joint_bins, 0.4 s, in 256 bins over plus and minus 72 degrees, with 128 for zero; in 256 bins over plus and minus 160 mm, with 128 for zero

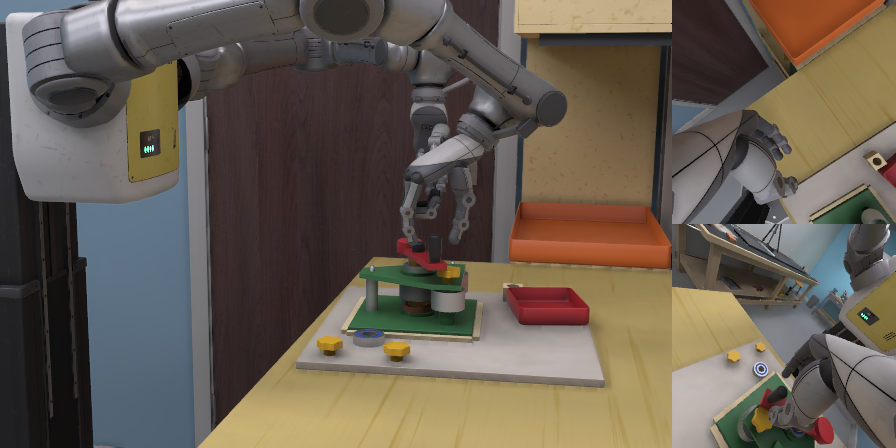R joints 104 28 -119 65 -41 97 17, 575 -81 158, -2 -1 -100, -92 -38 3, 30, tips 13 19 134, 16 82 135, 7 47 80, -11 44 71. L joints 64 83 -59 125 99 -80 146, 544 290 189, 0 -71 -70, 0 -70 71, 34, tips 15 -26 134, 26 -76 136, 7 -75 135, -11 -43 72. Torso joints 745. Base. Camera 676 -1395 411, -18 97 -18, 98 18 0

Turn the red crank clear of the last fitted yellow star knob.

126 144 128 148 145 106 168 72 128 128 128 128 128 128 128 128 128 128 128 128 128 128 128 128 128 128 128 84 128 128 128 128 128 128 128 128 128 128 128 128 127 128 128 128
